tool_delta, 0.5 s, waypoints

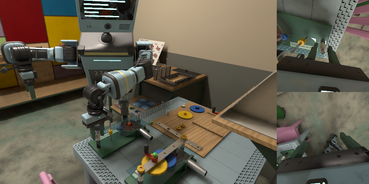R -559 377 823, 0 100 -1, -65 1 76, 110. L -175 500 642, 1 100 1, -73 1 -68, 33. Base. Camera 1308, 1 40 92, 100 -2 0

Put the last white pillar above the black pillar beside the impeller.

R500500500 L502457434 B500500500
